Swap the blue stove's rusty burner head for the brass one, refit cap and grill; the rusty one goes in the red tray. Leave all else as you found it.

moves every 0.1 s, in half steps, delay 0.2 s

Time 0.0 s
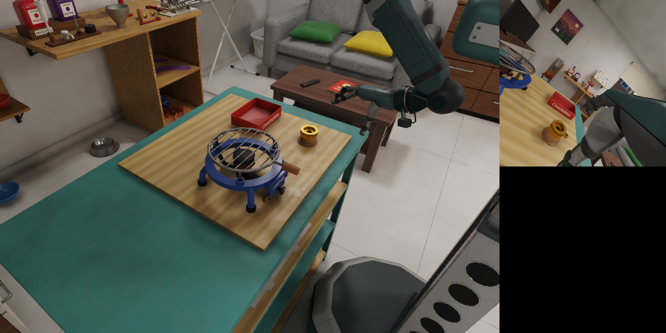C540 R574610439464588531439453564096t515488623i521606624m504606625e568514450

hold
Rm500498500
Ri498500500m500481499
Ri496500500m500456485
Ri495500500m501445462
Rm502459456
Ri498500500m502483469
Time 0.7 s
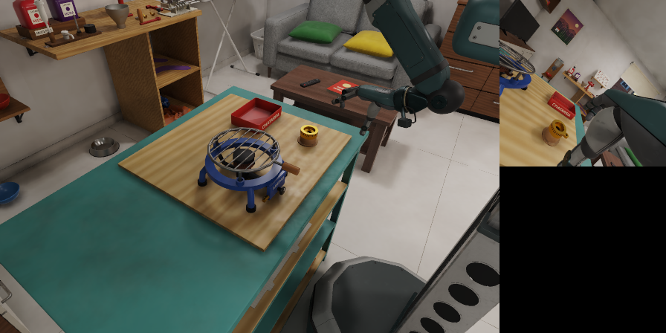C540 R574610439464588531439453564080t515488623i518606624m504561609e568514450

hold
Rm500499494
Rt500501500i499499500m500500496
R492492499500498500500t500511501i500489501m500500497
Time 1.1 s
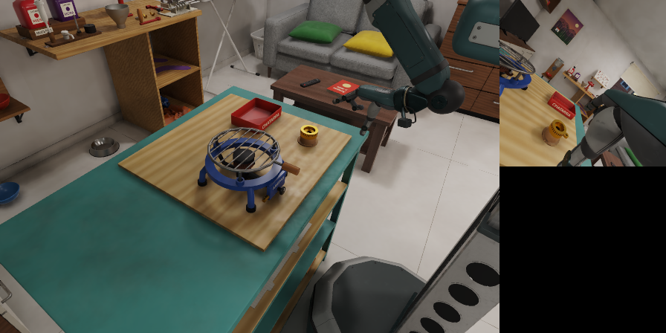C540 R574610439464588531439453564072t515488623i516605624m506544578e568514450

R478482499500492498500t500515501
R458468496499486496500t500508502i500493502m500500499
R436454493499480496500t500519501i500481501m500500497
R421448487497478495500t500507500i500492500m500500499
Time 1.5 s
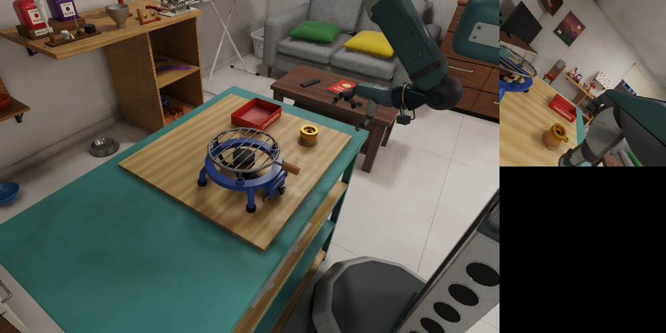C540 R568605438464589528434454560054t515500625i515594626m506544574e564507448

R412448482493478493500t501519499i501481499m500500498
R406456477491478495500t500494499i500506499m500500501
R403464472489480494500i500509499
R402474466487482494500m500500502
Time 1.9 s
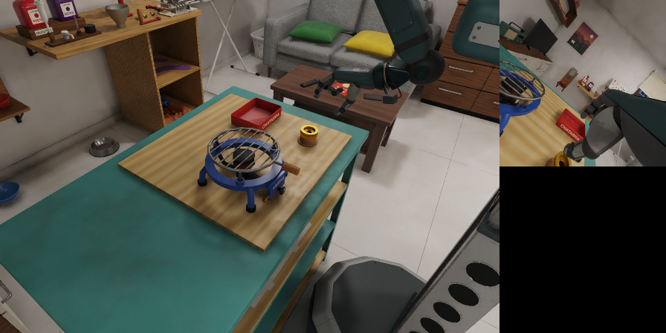C540 R549595434464592518423460550037t516511625i516582626m506544573e556483436

R402482462484484496500
R403492458480488495500t500498500
R403502456479492493500
R405514455477494493500
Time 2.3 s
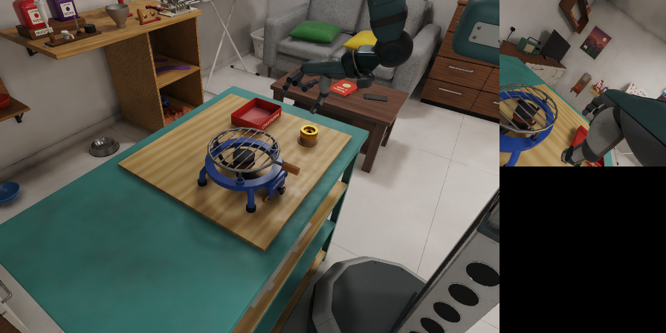C540 R530592426466594504417468546048t515504625i515590625m506544574e553467422

R407522455475498492500
R409532455473502492500
R413540458473506490500
R430546468477508491500
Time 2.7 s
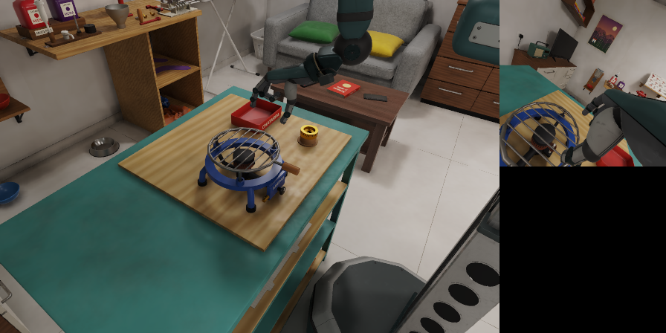C540 R510597416472595487415482550049t515503625i515590625m506544574e550465412

R452548481483508494500
R475542492490506499500
R490530497496502499500
R498520500
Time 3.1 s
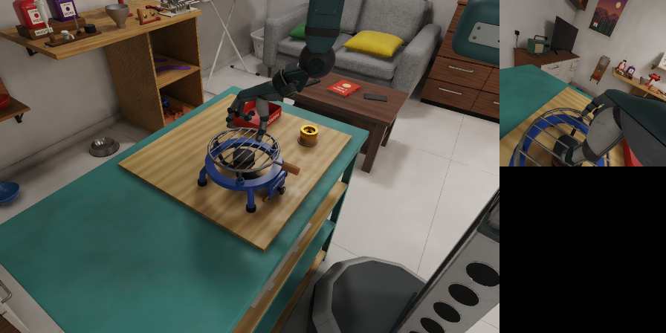C540 R499607411475594476417493556049t515503625i515590625m506544574e547473409

R502518500
R502512502
hold
hold
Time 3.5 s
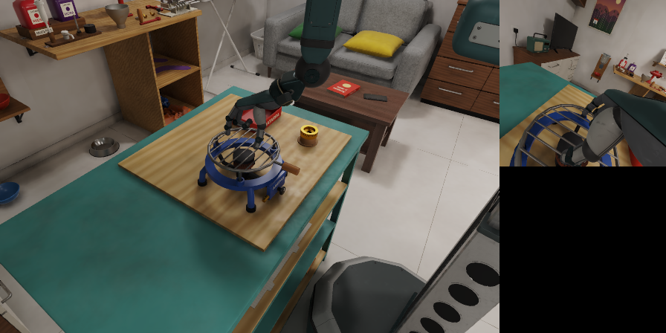C540 R499611411476594476417493556049t515503625i515590625m506544574e546477409

R502502500
R502514500500502500500
R504528503
R504534503
R502532500
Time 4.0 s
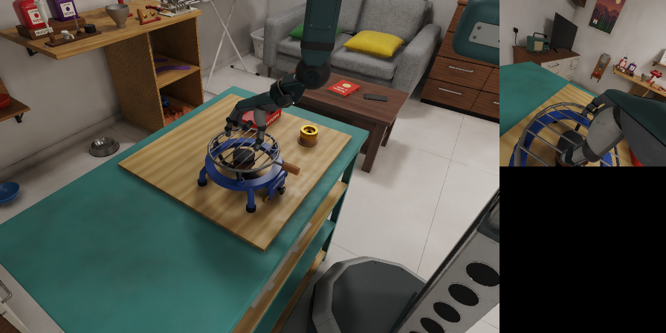C540 R499613411475594475418493556049t515503625i515590625m506544574e545480409

R502524500
R500516500t500505500i500493501
R500510500t500511500
R500506500i500494500
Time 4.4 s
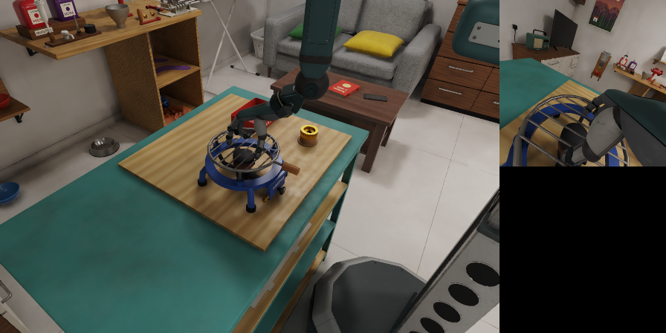C540 R499619411475594476418493557048t515504625i515590625m506544574e545485409

Rt500498500i500497500
Rt500499500i500498500m500500499
Rt500504500i500495500m500500498
Rt500510499i500491499m500500497
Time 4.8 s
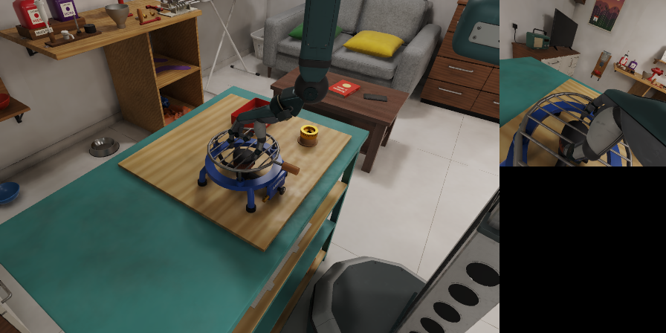C540 R499620411475594476418493557040t515508625i516584626m506544574e545486409

Rm500500497
Rt500511499i500489499m500500497
Rm500500497
Rm500500497
Rm500500497
hold
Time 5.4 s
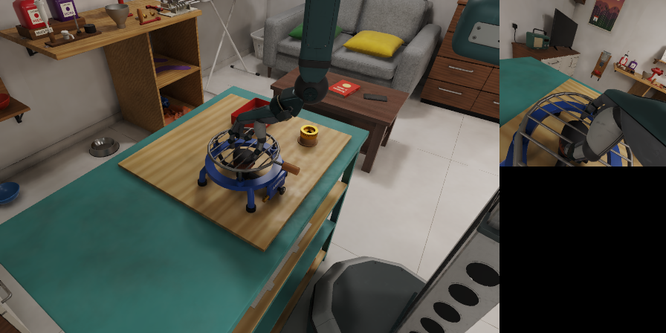C540 R499620411475594476418493557035t515512624i515581625m506544568e545486410

Ri501490500m500500497
R500496500
Rm500500497
hold
hold
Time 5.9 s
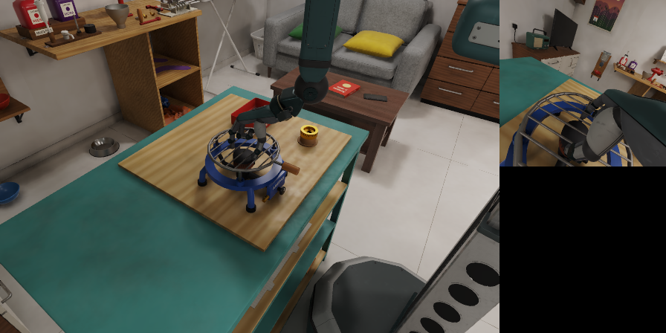C540 R499620411475594476418493557036t515512624i515581625m506544564e545486410

R500486498m500501499
R500476498
R500468500
R502466500500500500500
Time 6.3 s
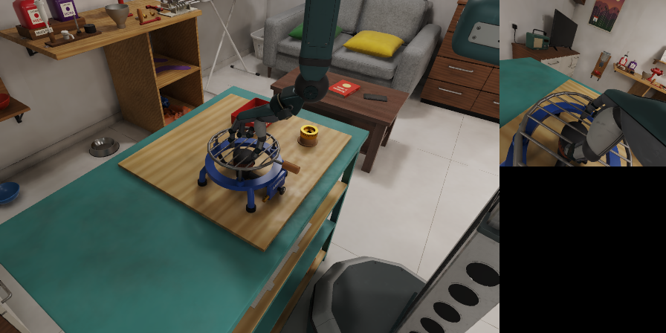C540 R499618411475594476418493557036t514512624i515581625m506545563e545484409

R500466500
R502474498
R500484498
hold
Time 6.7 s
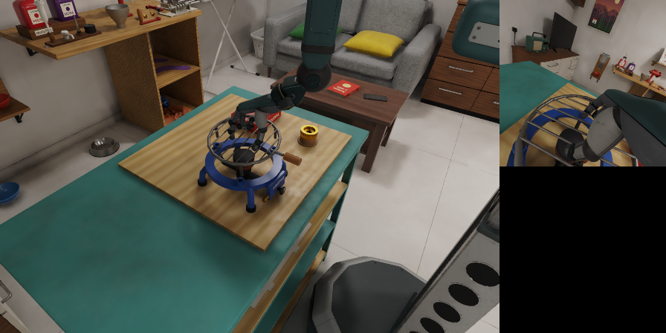C540 R499612412475594476418492557036t514512624i515581625m506545563e546478409

hold
hold
hold
hold
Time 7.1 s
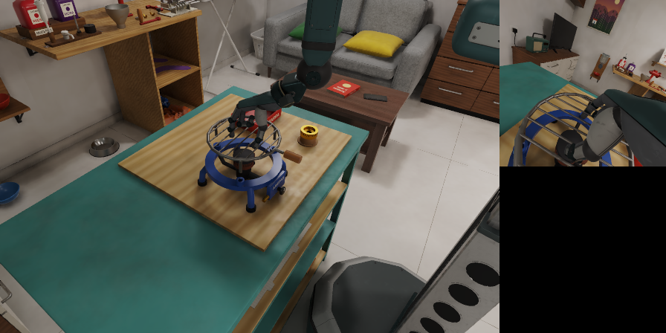C540 R499611411475594476418493557036t514512624i515581625m506545563e546477409

hold
Rt502510499
hold
hold
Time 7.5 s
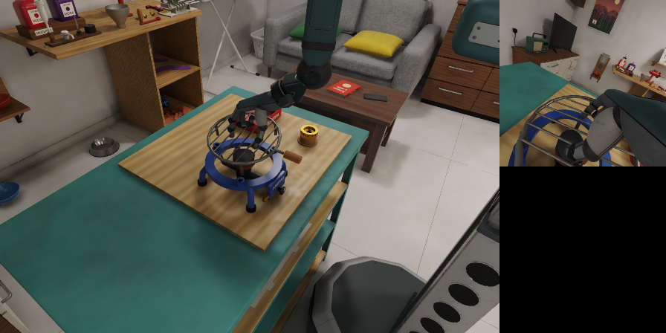C540 R499611411475594476418493557036t514512624i515581625m506545563e546478409

R496488487498498500500
R488480472498494500500
R477482448498488500500
R468492427500484500500
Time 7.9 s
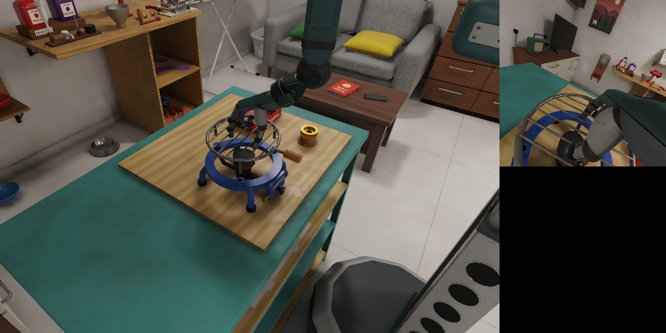C540 R498609409475593475417493555036t515512624i515581625m506545563e546476407

R460502410500480500500
R461510402498480500500
R463516400498480500500
R465518400498480502500
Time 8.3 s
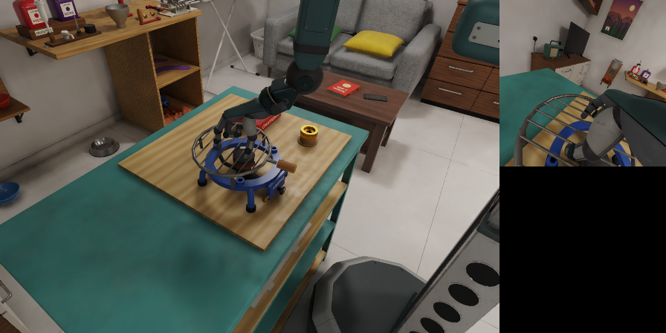C540 R490610391479593471410493543036t515512624i515581625m506545563e544477396

R467522401498480502500
R467524401498480502500
R471528401498482500500
R471528401498482500500
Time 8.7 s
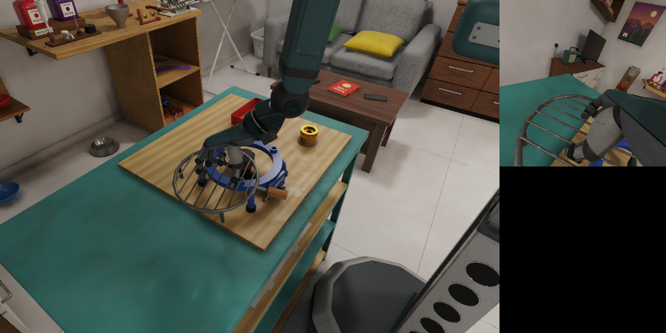C540 R483615370482593468405492530036t515512624i515581625m506545563e543485384

R473530401498482502500
R475534404498484502500
R477540406498484502500
R478544410498486502500
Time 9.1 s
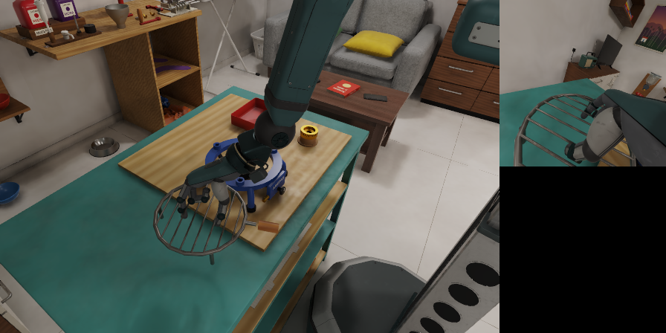C540 R477623349486593466402492518036t515512624i515581625m506545563e544495373

R482546425498488500500
R488544444498492500500
R495536467
R498528488500498502500
